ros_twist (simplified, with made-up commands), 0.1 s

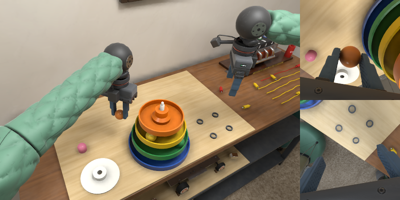R 515 -464 243, 0 0 -100, 50 -86 0, 90. L 765 -175 142, -5 10 -99, -95 -33 2, 34. Camera 346 165 686, 48 -57 -67, -75 -66 3

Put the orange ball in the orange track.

right_twist: {linear: {x: 0.000, y: 0.001, z: 0.000}, angular: {x: 0.00, y: 0.00, z: 0.00}}
right_gripper: {position: 0.090}
left_twist: {linear: {x: -0.152, y: 0.057, z: 0.151}, angular: {x: -0.20, y: -0.09, z: -0.62}}
left_gripper: {position: 0.031}
